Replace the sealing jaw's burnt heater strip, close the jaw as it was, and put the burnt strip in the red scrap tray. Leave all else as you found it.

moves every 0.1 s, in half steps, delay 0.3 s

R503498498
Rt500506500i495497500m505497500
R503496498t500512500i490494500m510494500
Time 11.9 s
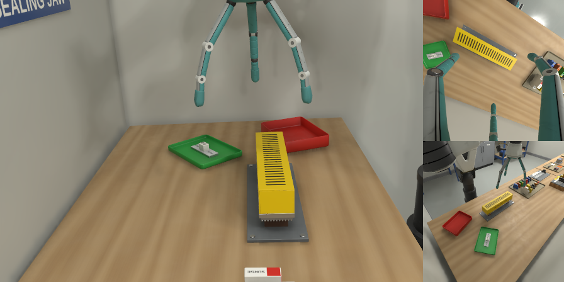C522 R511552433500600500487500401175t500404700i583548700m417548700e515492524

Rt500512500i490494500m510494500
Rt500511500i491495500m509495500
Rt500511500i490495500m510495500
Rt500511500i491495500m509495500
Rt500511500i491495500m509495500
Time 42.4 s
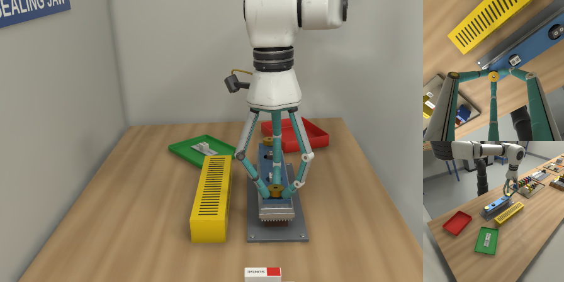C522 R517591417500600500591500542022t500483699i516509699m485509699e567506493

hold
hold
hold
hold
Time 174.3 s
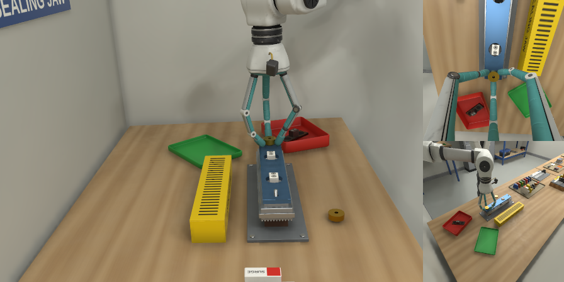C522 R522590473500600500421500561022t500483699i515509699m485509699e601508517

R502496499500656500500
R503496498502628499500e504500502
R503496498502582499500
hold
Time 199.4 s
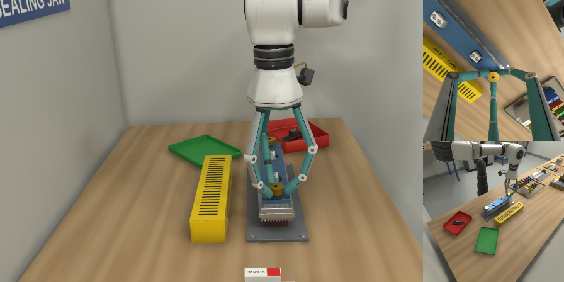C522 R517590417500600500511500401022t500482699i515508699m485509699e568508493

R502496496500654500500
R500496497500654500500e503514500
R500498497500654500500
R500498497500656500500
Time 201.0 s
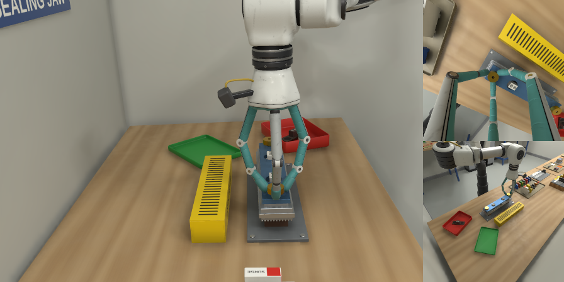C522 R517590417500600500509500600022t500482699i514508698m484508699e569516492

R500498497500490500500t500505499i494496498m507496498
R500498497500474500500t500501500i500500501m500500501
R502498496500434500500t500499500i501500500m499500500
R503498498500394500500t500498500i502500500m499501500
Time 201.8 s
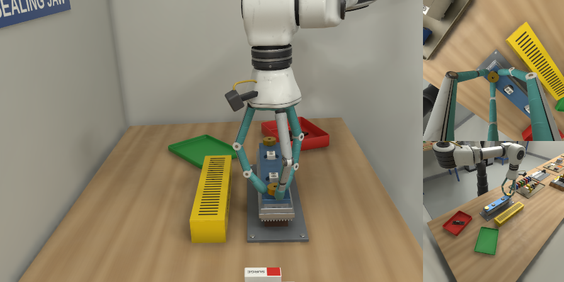C522 R517590417500600500471500596027t500480699i516510699m481509700e568516492

R502498499500348500500t500498500i503501500m499501500
R502498499500348500500m499501500
R503498498500348500500t500499501i501500501
R502496499500348500500e501482504
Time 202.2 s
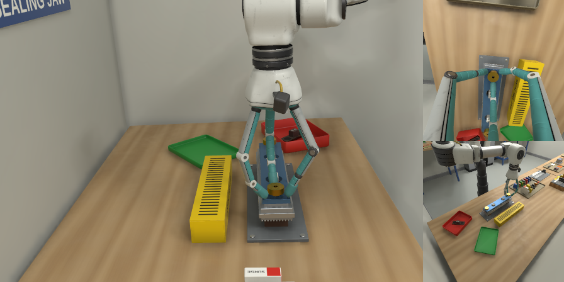C522 R517590417500600500413500549031t500478699i519511699m480511699e568513492

R502498499500348500500
R502498499500348500500
R503498498500348500500
R502498499500348500500e501490502
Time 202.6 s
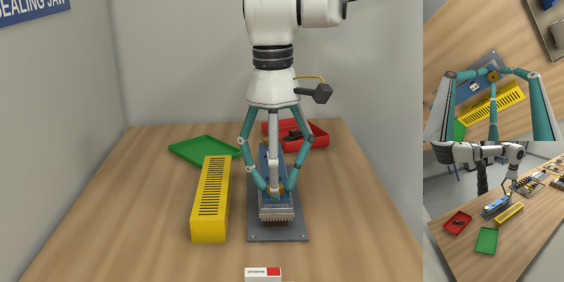C522 R517590417500600500411500455034t500476700i521512700m480511699e568511493

R502498499500348500500
R500498497501348502500
R502498496501346502500e498484501
R502498496501346502500
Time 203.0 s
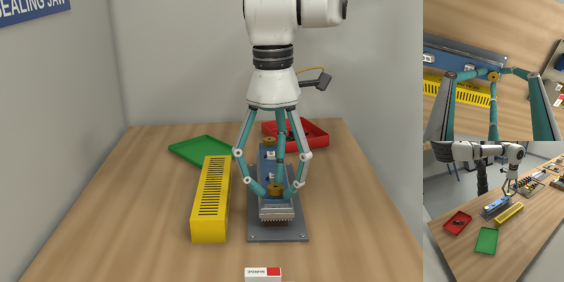C522 R517590417500600500477500403034t500476700i520512700m480511699e568509493

R502496499500348500500
R503496498502348499500
R502496499500348500500e501488502
R500498497500348500500
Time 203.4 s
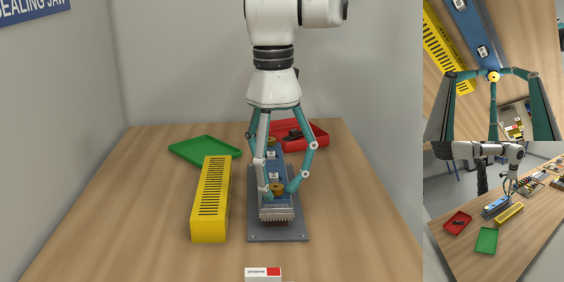C522 R517590417500600500561500421034t500476700i520512700m480511699e567506493

R500498497500348500500
R503500498500348500500t500504500i497498500m503499500
R503498498500348500500t500506500i495497500m504498500e501490502
R503498498500356500500t500506500i495497500m504498500
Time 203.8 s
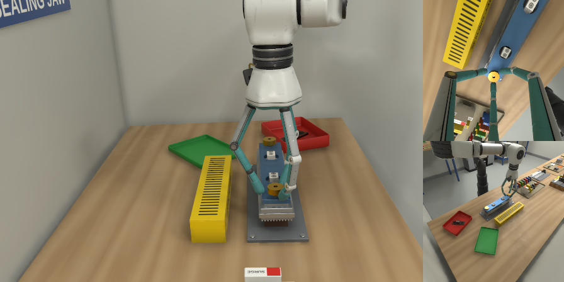C522 R517590417500600500600500496034t500476700i520512700m480511699e567504493

R500496497500396500500t500506500i495497500m504498500
R500498497500442500500t500502499i498499499m501500500
R502498499t500506498i493496497m506497498
Rt500509496i488493495m512494495
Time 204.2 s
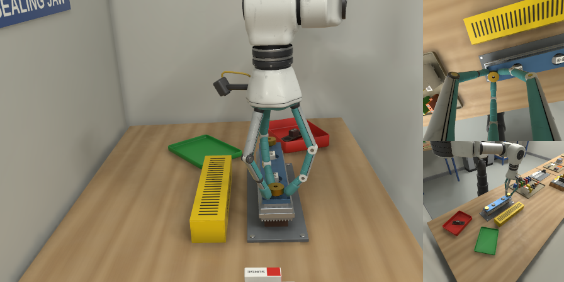C522 R517590417500600500569500572026t500481700i517510700m482510700e567503492

Rt500512496i486491494m516492494
Rt500510497i489493496m513494496
R503496498501528502500t500508498i491494497m510495497
R503496498501574502500
R503496498500618500500e502504503
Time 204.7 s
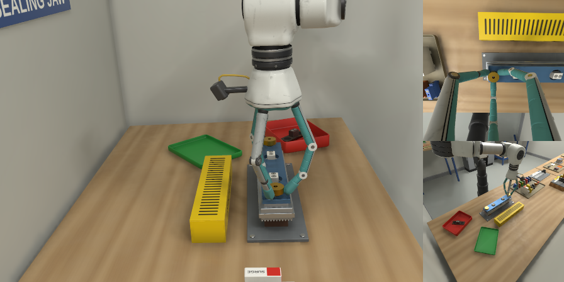C522 R517590417500600500557500582022t500483699i515509699m484509699e567503492

R502498499500644500500i489496497m508494497
R502498499500652500500
R502496499500654500500
R503496498500654500500e504512502
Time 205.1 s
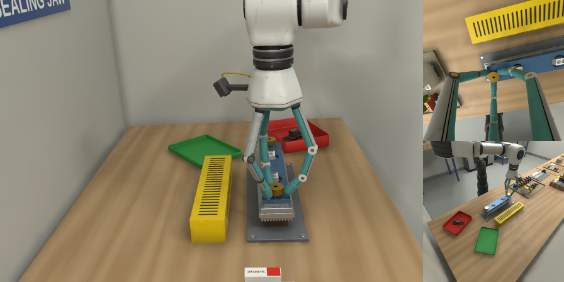C522 R517590417500600500580500560023t500483699i516508699m485510699e567504492

R502498496500656500500
R502498496500656500500e503508500
R502498496500656500500
R502496496500654500500
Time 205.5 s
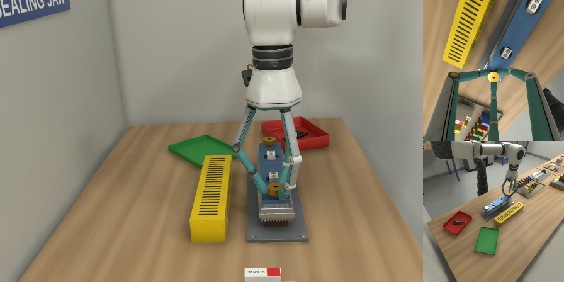C522 R517590417500600500597500477023t500483699i515509700m484510699e567505493

R500498497500654500500t500509497i487495495m510492496e502508503
R500498497500654500500t500510497i486494495m511491496
R500496497500656500500t500511497i485493495m512491496
R500496497500656500500
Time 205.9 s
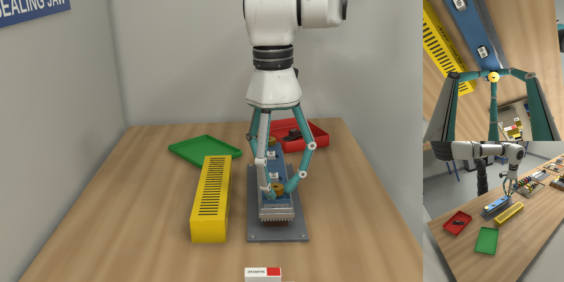C522 R517590417500600500543500410023t500483699i516509700m484510699e568507493

R500496497500656500500
R500498497500654500500t500511496m512491495e503510500
R500498497500654500500
R500498497500654500500
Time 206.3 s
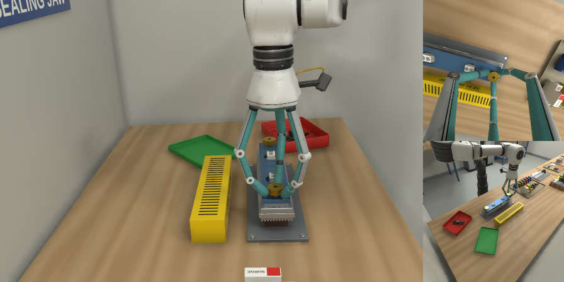C522 R517590417500600500457500410022t500483699i515508699m485509699e568509493

R500496497500656500500
R502496499500656500500e504512502
R502496499500656500500t500508498i490496497m508495497
R502498499500654500500
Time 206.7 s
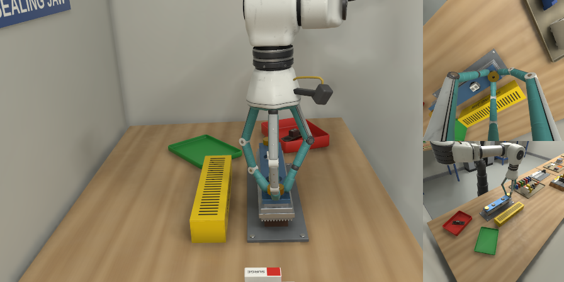C522 R517590417500600500403500476022t500482699i515508699m484508699e568511493

R502498499500654500500e504514502
R502498499500654500500m509494497
R502496499502654499500
R502496499502628499500
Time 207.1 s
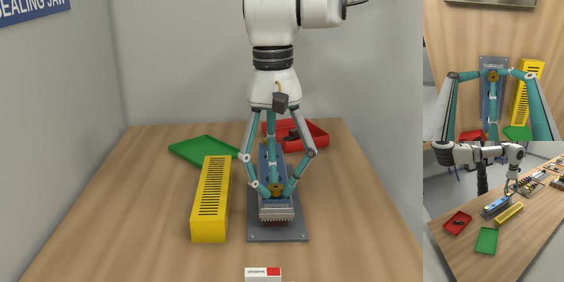C522 R517590417500600500421500561023t500482699i515508699m484509699e569514493

R502498499500582500500
hold
hold
hold
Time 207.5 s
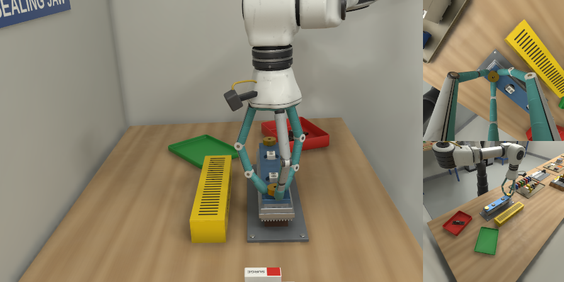C522 R517590417500600500495500600023t500482699i515508699m484509699e569516492

hold
R503496498502490499500t500506499i493497498m507495498
R503496498502474499500t500502499i497499499m502498499e498488501
R502496496500434500500t500499500i501500500m500501500
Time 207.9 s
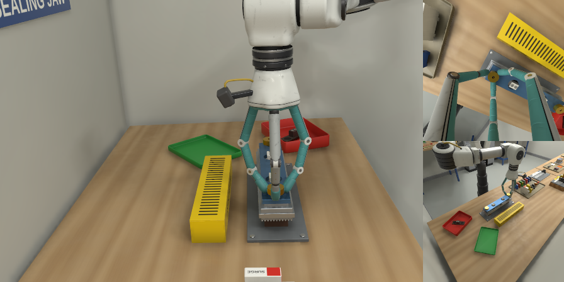C522 R517590417500600499511501599023t500482699i515509699m484509699e569517493

R503498498500394500500i501500500m499501500
R503498498500364500500t500498500i502500500m499502500
R502498499500352500500t500498500i502500500m498502500e500484503
R500498497500348500500t500496500i503501500m497502500
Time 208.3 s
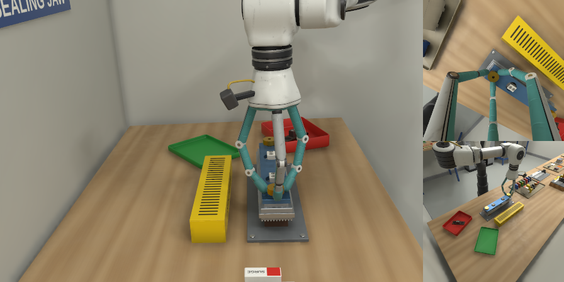C522 R517590417500600500489500599025t500481699i516510700m482509699e569516492

R500498497500348500500t500497500m498501500
R500498497500348500500i502502500e500484503
R502498496500348500500
R503498498500348500500m500501500
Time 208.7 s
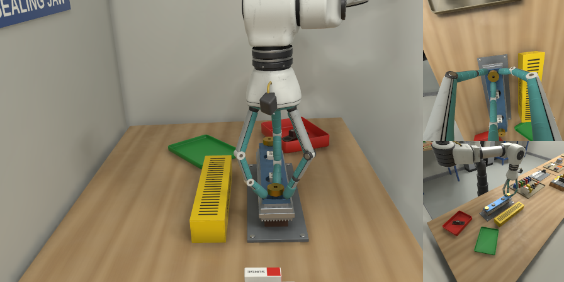C522 R517590417500600500419500559032t500477700i519510700m480511699e568513493

R503496498500348500500
R502498499500348500500e501484504
R502498499500348500500
R500498497500348500500
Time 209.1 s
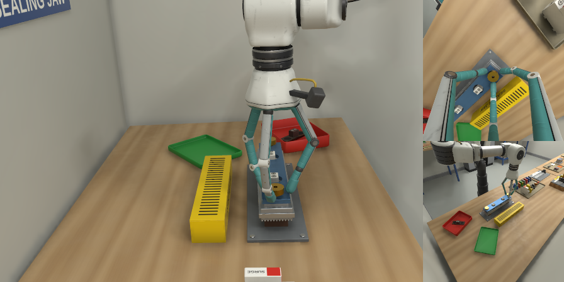C522 R517590417500600500403500475034t500477699i520512700m480512699e568511492

R500496497500348500500
R502498499500348500500e501490502
R503498498500348500500
R503498498500348500500
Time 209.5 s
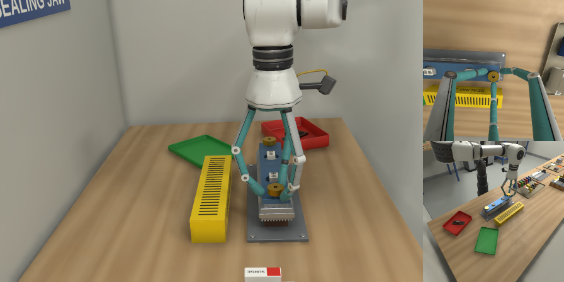C522 R517590417500600500457500410034t500477699i520512700m480512699e568509493

R502498496500348500500e500484503
R500498497501346502500
R502496499501346502500
R502496499500348500500
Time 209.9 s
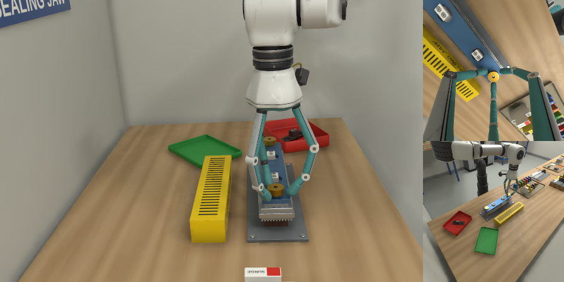C522 R517590417500600500542500409034t500477699i520512700m480512699e568507493

R502496499500348500500e501488502
R502498499500348500500
R502498496500348500500t500503500i497498500m502498500
R502498496500348500500t500505500i495497500m504497500
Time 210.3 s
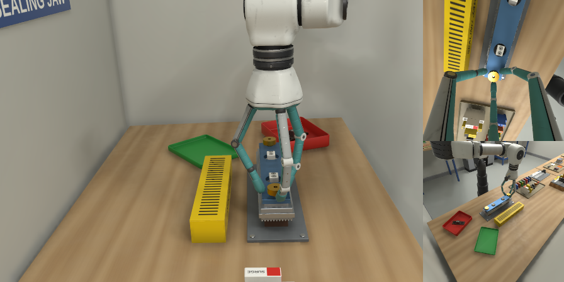C522 R517590417500600500597500474034t500477699i520512700m480512699e567505493

R500498497500356500500t500505500i495497500e501490502
R502498499500396500500t500505500i495497500m504498500
Rt500501500i499498499m501500500
R503498498500480500500t500504499i494496498m507497498
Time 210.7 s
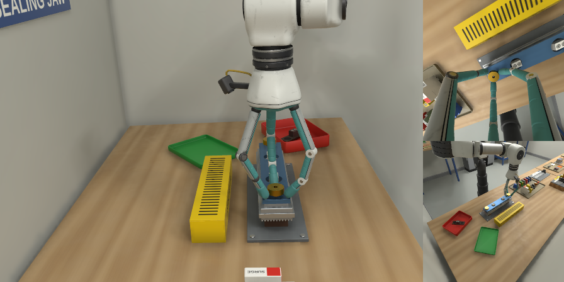C522 R517590417500600500582500557027t500480699i517510700m482510699e567504492

Rt500509497i489493496m512494496
Rt500512496i486491495m515492495
Rt500511496
R502498496501526502500
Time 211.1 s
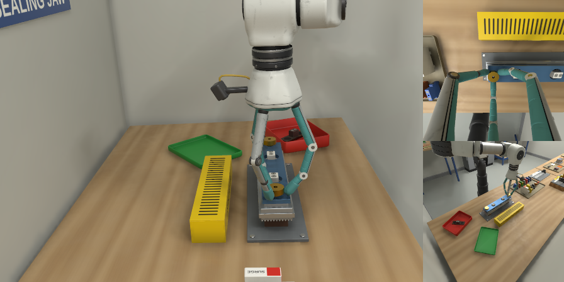C522 R517590417500600500557500582024t500481700i516509700m483509700e567502492

R503498498501574502500
R502496499500618500500i486492495m513492495
R502496499500644500500e504506505
R502498499500652500500
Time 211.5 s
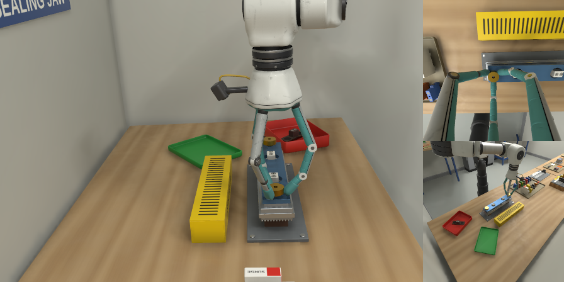C522 R517590417500600500562500578022t500483699i515509700m485509699e567502492

R500498497501654502500
R500496497500654500500
R500496497500656500500i485493495m512491495e504512502
R500498497500656500500
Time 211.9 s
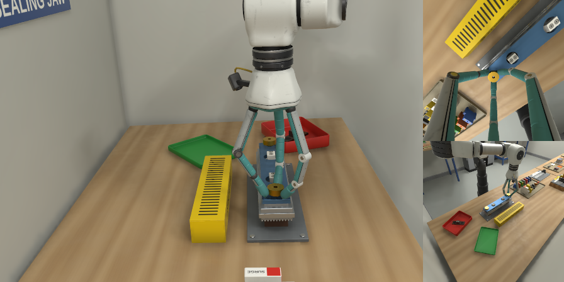C522 R517590417500600500600500510022t500483699i515508700m485509699e567504493

R500498497501656502500
R502498496501654502500e502508503
R500496497500654500500
R500496497500654500500
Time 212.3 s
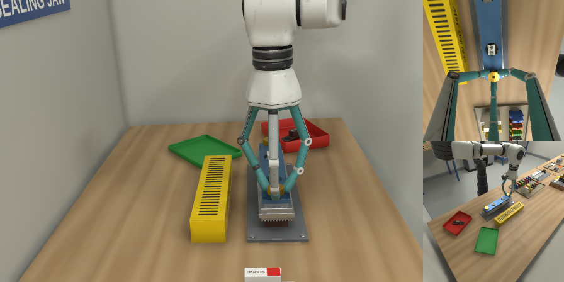C522 R517590417500600500570500429022t500483699i515509700m485509699e567506493

R500496497500656500500
R500498497500656500500e504512502
R500498497500656500500t500510497i484494494m511490495
R502498499500654500500
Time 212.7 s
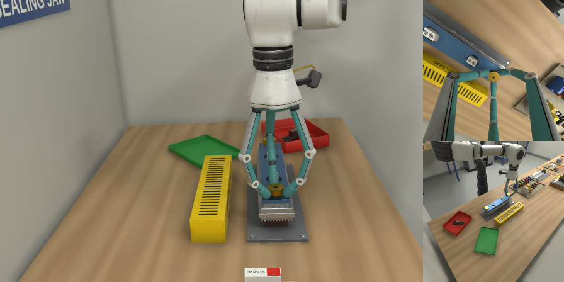C522 R517590417500600500489500401022t500483699i515509700m485509699e567508493

R502498499501654502500
R502496499501654502500i486493495m512492495e505512504
R502496499500656500500
R502496499500656500500
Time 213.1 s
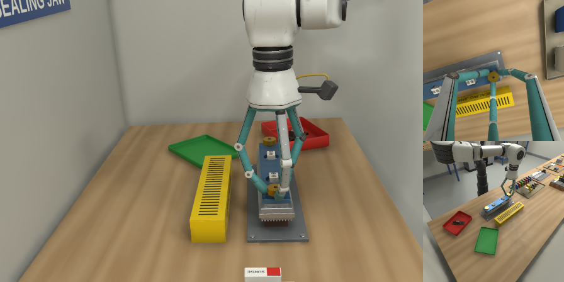C522 R517590417500600500416500446022t500482699i514509699m484508699e568510493

R502498499500656500500e504512502
R502498499500654500500
R502496499500654500500
R502496499500654500500
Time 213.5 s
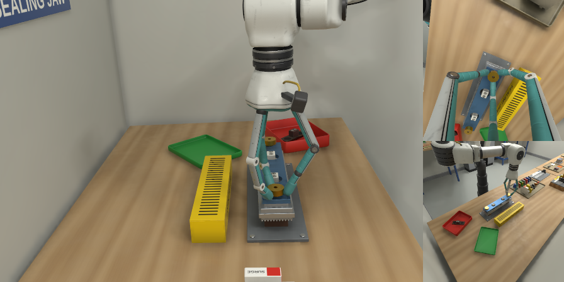C522 R517590417500600500405500532022t500482699i514509699m484508699e568513493

R502496499500654500500e504512502
R503498498500628500500
R503496498501582502500
hold
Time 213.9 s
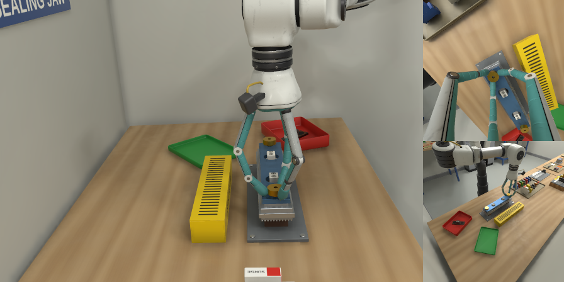C522 R517590417500600500465500594022t500482699i514509699m484508699e569515493

hold
R502496496500502500500i487492495m514492495
hold
R502496499500498500500t500508498i490494497m510494497
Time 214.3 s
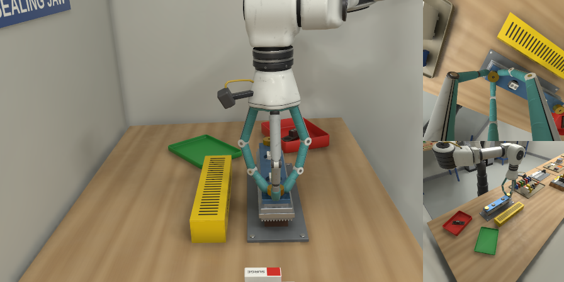C522 R517590417500600500511500599022t500482699i514509699m484508699e569516493

R502496499500490500500t500502499i497498499m503498499
R502496499500474500500t500499500i500501500m499500500
R503498498500434500500t500499500i501501500
R502498496500394500500t500498500i502501500m499501500
R502498496500364500500t500498500i502501500m498502500e500484503
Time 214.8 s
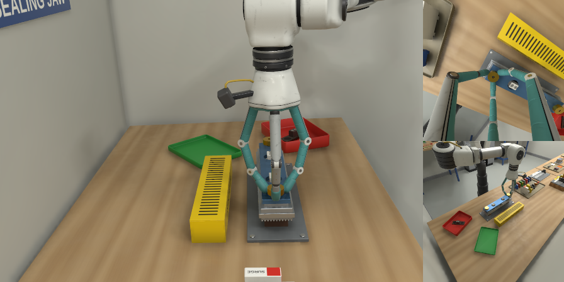C522 R517590417500600500508500600023t500481699i515509700m483508699e569516493

R500498497500352500500t500497500i503501500m497502500
R502498499500350500500t500498500i504501500m498502500
R502498499500348500500
R502498499500348500500t500499500m500501500e500484503
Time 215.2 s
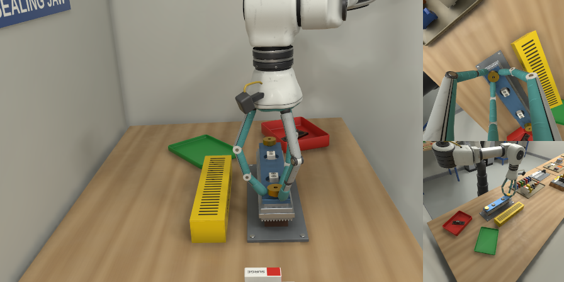C522 R517590417500600500451500587029t500479699i517511700m481510699e569515493

R503498498500348500500
R503498498500348500500
R502496496500348500500e500484503
R500498497501348502500
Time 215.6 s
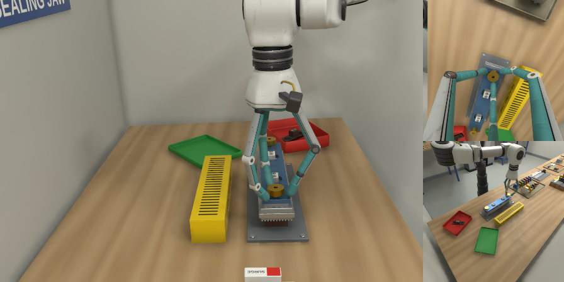C522 R517590417500600500402500519034t500477699i520512700m480511699e568513493

R500498497501348502500
R502498499501348502500
R502496499500348500500e501488502
R502498499502348499500
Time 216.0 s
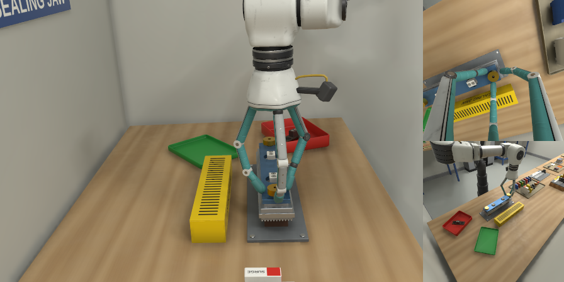C522 R517590417500600500423500437034t500477699i520512700m480511699e568510493

R502498499502348499500
R502498496500346500500e498484501
R502498496500346500500
R503498498500348500500
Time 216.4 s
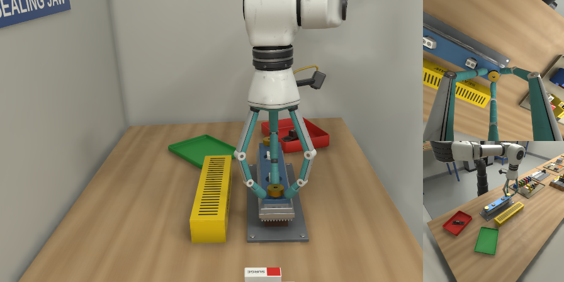C522 R517590417500600500499500400034t500477699i520512700m480511699e568508493

R503498498500348500500
R502496499500348500500e502488503
R502496499500348500500
R500496497500348500500
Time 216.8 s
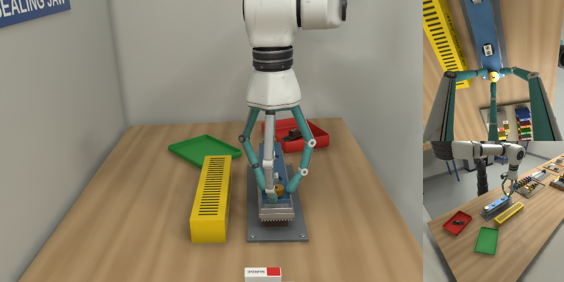C522 R517591417500600500576500435034t500477699i520512700m480511699e567506493

R502498496500348500500t500502500i497498500m502499500e501492502
R500498497500348500500t500504500i495497500m504498500
R502498499500356500500m504498500
R503498498500396500500t500504500i495497499m504498500e502494503
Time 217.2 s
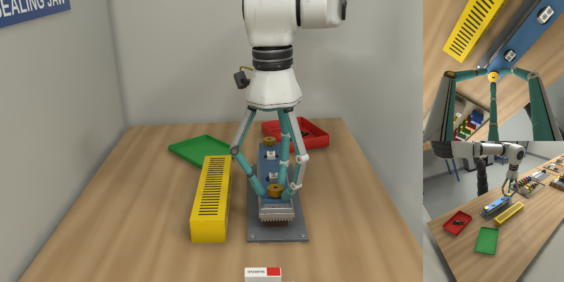C522 R517590417500600500598500517034t500477699i520512700m480511699e567504492

R503498498498442501500t500504501i499499500m501500500
Rt500500501
Rt500503499i494496498m506497498
Rt500507496i488492495m511494496
